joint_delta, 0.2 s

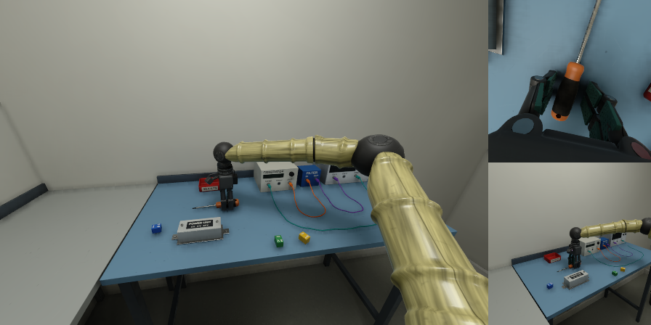R joints 113 29 70 93 109 81 -30, 787 -60 23, 0 0 -100, 100 -2 0, 55. Torso joints 458. Base. Camera 141 -17 483, 91 -17 -39, -18 -98 0

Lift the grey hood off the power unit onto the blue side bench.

R513499505495512513502500 B500500500
